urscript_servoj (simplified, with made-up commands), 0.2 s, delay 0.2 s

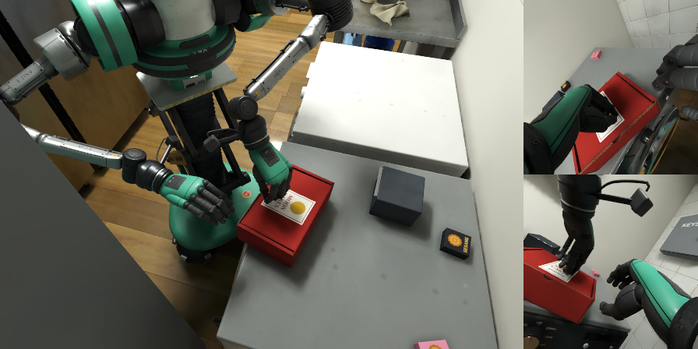R joints 37 79 -58 127 -43 -20 116, 502 -170 123, 60 38 -70, 64 29 71, 41, tips 15 19 124, 21 75 126, 4 75 125, -12 75 122, -27 77 109. L joints 110 12 -113 97 62 -71 106, 516 -54 100, 3 -7 -100, -98 -18 -2, 0, tips 15 -45 124, 21 -53 125, 4 -49 125, -13 -51 122, -28 -53 110. Torso joints 270. Base. Camera 846 -299 720, -50 35 -79, 57 82 0
right: servoj([0.6385, 1.3741, -1.0096, 2.2094, -0.7513, -0.3443, 2.0299])
right: rq_move(147)
right: set_thumb([0.015, 0.019, 0.124])
right: set_index([0.021, 0.075, 0.126])
right: set_middle([0.004, 0.075, 0.125])
right: set_ring([-0.012, 0.075, 0.122])
right: set_little([-0.027, 0.077, 0.109])
left: servoj([1.9199, 0.2109, -1.9666, 1.6968, 1.0757, -1.2357, 1.8523])
left: rq_move(255)
left: set_thumb([0.015, -0.045, 0.124])
left: set_index([0.021, -0.053, 0.125])
left: set_middle([0.004, -0.049, 0.125])
left: set_ring([-0.013, -0.051, 0.122])
left: set_little([-0.028, -0.053, 0.110])
set_torso([0.270])
set_base([0.000, 0.000, 0.0000])

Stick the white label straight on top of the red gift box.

right: servoj([0.6408, 1.3703, -1.0112, 2.2051, -0.7462, -0.3417, 2.0259])
right: set_little([-0.027, 0.076, 0.109])
left: servoj([1.8751, 0.2025, -1.9755, 1.6350, 1.0512, -1.2036, 1.8237])
left: set_thumb([0.015, -0.046, 0.123])
left: set_index([0.021, -0.051, 0.124])
left: set_middle([0.005, -0.049, 0.125])
set_base([0.000, 0.000, -0.0002])
